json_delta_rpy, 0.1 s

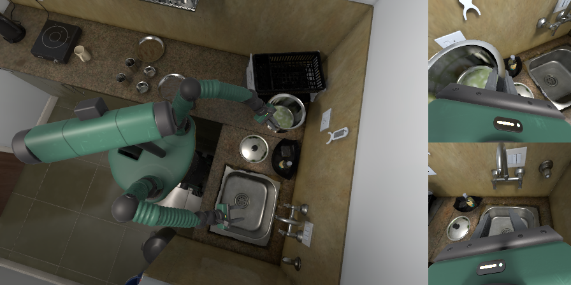R 563 -131 370, 70 31 -64, 41 -91 0, 48. L 585 373 380, 74 -12 -66, -40 -87 -29, 14. Base. Camera 396 -47 1445, -9 19 -98, 93 37 -1

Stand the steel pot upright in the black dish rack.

{"left": {"position": {"x": 1.2, "y": 23.4, "z": 5.5}, "rotation": {"roll": -0.1, "pitch": -0.1, "yaw": 1.8}, "grip": 0.00}}
